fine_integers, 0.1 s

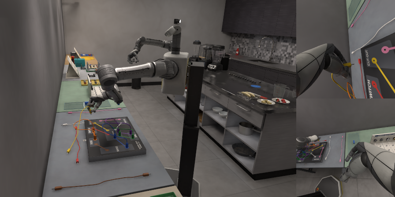R 466 -373 404, -42 54 -73, 91 29 -31, 14, tips 16 29 122, 18 72 124, 7 47 81, -11 44 71. L 614 263 138, 29 61 -74, -92 39 -5, 0, tips 18 -41 122, 19 -64 123, 7 -48 68, -11 -46 60. Base. Camera -85 1652 759, 18 -93 -32, -98 -21 4
46574,-37280,40444,-15231,-18553,-2038,1401,1616,2918,12226,1763,7215,12359,681,4663,8051,-1069,4350,7129,61420,26256,13832,-13806,20305,4784,0,1809,-4090,12198,1889,-6397,12317,665,-4828,6762,-1069,-4638,5988,0,0,0

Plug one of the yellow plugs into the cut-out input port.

46614,-37362,40427,-15230,-18538,-2040,1440,1596,2901,12230,1738,7267,12375,678,4666,8063,-1070,4332,7201,59905,23870,10697,-11852,19442,5221,46,2201,-7326,10379,2573,-3356,10193,666,-4812,6754,-1065,-4558,6055,3,-10,2
